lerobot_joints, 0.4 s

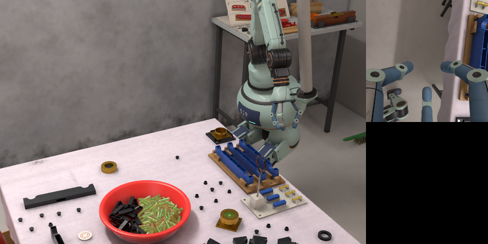R joints -56 10 116 -13 21 95, 276 437 102, 17 41 -90, 86 -51 -7, 52, tips 0 -34 147, 29 17 147, -29 17 146. Torso joints 85. Base. Camera 1650 1582 1068, -54 -69 -48, -79 61 1
{"j1.pos": -56.0, "j2.pos": 10.2, "j3.pos": 116.4, "j4.pos": -12.8, "j5.pos": 20.9, "j6.pos": 95.5, "grip.pos": 36, "thumb_x.pos": 0.0, "thumb_y.pos": -34.0, "thumb_z.pos": 146.8, "index_x.pos": 29.4, "index_y.pos": 17.1, "index_z.pos": 146.7, "middle_x.pos": -28.9, "middle_y.pos": 16.7, "middle_z.pos": 146.2, "t1.pos": 84.6, "forward.pos": 0.0, "left.pos": 0.0, "turn_left.pos": 0.0}

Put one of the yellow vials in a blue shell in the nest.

{"j1.pos": -56.0, "j2.pos": 10.3, "j3.pos": 116.3, "j4.pos": -12.9, "j5.pos": 21.0, "j6.pos": 95.5, "grip.pos": 37, "thumb_x.pos": 0.0, "thumb_y.pos": -34.1, "thumb_z.pos": 146.6, "index_x.pos": 29.8, "index_y.pos": 17.0, "index_z.pos": 146.6, "middle_x.pos": -29.1, "middle_y.pos": 16.9, "middle_z.pos": 146.3, "t1.pos": 84.6, "forward.pos": 21.4, "left.pos": 68.9, "turn_left.pos": -2.2}
